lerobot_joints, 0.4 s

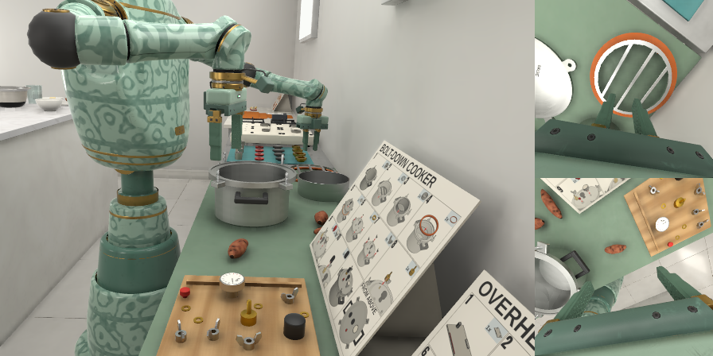R joints 71 66 -69 114 119 -114 84, 409 -327 249, 0 0 -100, -1 -100 0, 110. L joints 50 56 -54 77 100 -101 -11, 475 435 117, -2 0 -100, 84 54 -2, 30. Torso joints 414. Base. Camera 689 -1120 422, -23 94 -27, 97 25 4
{"right_j1.pos": 70.8, "right_j2.pos": 66.0, "right_j3.pos": -69.0, "right_j4.pos": 114.1, "right_j5.pos": 119.2, "right_j6.pos": -114.1, "right_j7.pos": 84.1, "right_grip.pos": 100, "left_j1.pos": 49.8, "left_j2.pos": 55.6, "left_j3.pos": -53.6, "left_j4.pos": 77.4, "left_j5.pos": 99.5, "left_j6.pos": -101.0, "left_j7.pos": -10.6, "left_grip.pos": 27, "t1.pos": 413.9, "forward.pos": 0.0, "left.pos": 0.0, "turn_left.pos": 0.0}

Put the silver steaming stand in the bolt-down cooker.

{"right_j1.pos": 70.8, "right_j2.pos": 66.0, "right_j3.pos": -69.0, "right_j4.pos": 114.0, "right_j5.pos": 119.2, "right_j6.pos": -114.1, "right_j7.pos": 84.1, "right_grip.pos": 100, "left_j1.pos": 48.7, "left_j2.pos": 52.8, "left_j3.pos": -51.9, "left_j4.pos": 69.8, "left_j5.pos": 95.8, "left_j6.pos": -97.1, "left_j7.pos": -36.3, "left_grip.pos": 27, "t1.pos": 413.9, "forward.pos": 0.1, "left.pos": 0.2, "turn_left.pos": 0.0}
